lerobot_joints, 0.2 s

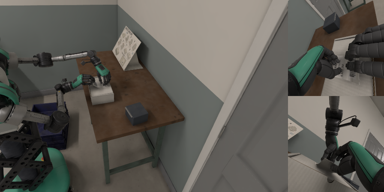R joints 54 9 -83 90 -57 -92 90, 559 47 1001, 91 -21 -37, 36 -8 93, 19, tips 15 28 125, 21 63 125, 4 62 125, -13 63 121, -28 65 110. L joints 75 15 -53 56 78 -74 -38, 631 35 972, 0 1 -100, -38 92 1, 15, tips 15 -32 124, 21 -61 125, 4 -62 125, -13 -63 121, -27 -65 109. Torso joints 272. Base. Camera 236 -1037 1771, 46 63 -63, 84 -53 8
{"right_j1.pos": 53.6, "right_j2.pos": 8.8, "right_j3.pos": -83.1, "right_j4.pos": 90.1, "right_j5.pos": -56.6, "right_j6.pos": -91.8, "right_j7.pos": 90.1, "right_grip.pos": 20, "right_thumb_x.pos": 14.8, "right_thumb_y.pos": 28.4, "right_thumb_z.pos": 124.9, "right_index_x.pos": 21.0, "right_index_y.pos": 62.7, "right_index_z.pos": 125.0, "right_middle_x.pos": 3.6, "right_middle_y.pos": 62.3, "right_middle_z.pos": 125.1, "right_ring_x.pos": -12.7, "right_ring_y.pos": 63.2, "right_ring_z.pos": 121.2, "right_little_x.pos": -27.6, "right_little_y.pos": 65.2, "right_little_z.pos": 109.6, "left_j1.pos": 75.4, "left_j2.pos": 15.4, "left_j3.pos": -52.9, "left_j4.pos": 55.8, "left_j5.pos": 77.6, "left_j6.pos": -73.6, "left_j7.pos": -38.4, "left_grip.pos": 16, "left_thumb_x.pos": 15.1, "left_thumb_y.pos": -31.9, "left_thumb_z.pos": 124.4, "left_index_x.pos": 20.9, "left_index_y.pos": -61.4, "left_index_z.pos": 125.4, "left_middle_x.pos": 4.0, "left_middle_y.pos": -62.2, "left_middle_z.pos": 125.3, "left_ring_x.pos": -12.9, "left_ring_y.pos": -63.0, "left_ring_z.pos": 121.5, "left_little_x.pos": -27.2, "left_little_y.pos": -64.8, "left_little_z.pos": 109.3, "t1.pos": 272.2, "forward.pos": 0.0, "left.pos": 0.0, "turn_left.pos": 0.0}

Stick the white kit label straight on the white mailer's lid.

{"right_j1.pos": 53.7, "right_j2.pos": 8.7, "right_j3.pos": -83.0, "right_j4.pos": 89.9, "right_j5.pos": -56.4, "right_j6.pos": -91.7, "right_j7.pos": 90.2, "right_grip.pos": 18, "right_thumb_x.pos": 15.9, "right_thumb_y.pos": 29.9, "right_thumb_z.pos": 124.7, "right_index_x.pos": 21.0, "right_index_y.pos": 62.8, "right_index_z.pos": 125.0, "right_middle_x.pos": 3.6, "right_middle_y.pos": 62.3, "right_middle_z.pos": 125.1, "right_ring_x.pos": -12.8, "right_ring_y.pos": 62.6, "right_ring_z.pos": 121.2, "right_little_x.pos": -27.6, "right_little_y.pos": 65.3, "right_little_z.pos": 109.6, "left_j1.pos": 75.2, "left_j2.pos": 15.0, "left_j3.pos": -53.2, "left_j4.pos": 54.9, "left_j5.pos": 77.5, "left_j6.pos": -73.4, "left_j7.pos": -38.8, "left_grip.pos": 25, "left_thumb_x.pos": 16.6, "left_thumb_y.pos": -28.6, "left_thumb_z.pos": 125.2, "left_index_x.pos": 20.9, "left_index_y.pos": -69.3, "left_index_z.pos": 127.4, "left_middle_x.pos": 4.0, "left_middle_y.pos": -65.3, "left_middle_z.pos": 126.2, "left_ring_x.pos": -12.9, "left_ring_y.pos": -63.7, "left_ring_z.pos": 121.5, "left_little_x.pos": -27.3, "left_little_y.pos": -64.7, "left_little_z.pos": 109.3, "t1.pos": 271.8, "forward.pos": 0.0, "left.pos": 0.0, "turn_left.pos": 0.0}
